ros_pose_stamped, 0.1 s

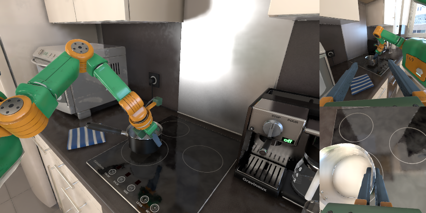R 267 -476 62, 38 -32 -86, -77 -63 -11, 8. L 345 107 305, -11 -99 -7, -99 10 6, 80. Camera -279 -457 457, 91 -5 -41, -6 -100 0
right_pose: {position: {x: 0.2667, y: -0.4760, z: 0.0623}, orientation: {x: 0.867, y: -0.425, z: 0.253, w: 0.063}}
right_gripper: {position: 0.0079}
left_pose: {position: {x: 0.3446, y: 0.1072, z: 0.3054}, orientation: {x: 0.505, y: -0.529, z: 0.440, w: 0.521}}
left_gripper: {position: 0.0800}

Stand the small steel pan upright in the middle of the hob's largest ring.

right_pose: {position: {x: 0.2654, y: -0.4751, z: 0.0447}, orientation: {x: 0.867, y: -0.426, z: 0.252, w: 0.060}}
right_gripper: {position: 0.0000}
left_pose: {position: {x: 0.3454, y: 0.1075, z: 0.3051}, orientation: {x: 0.504, y: -0.529, z: 0.441, w: 0.521}}
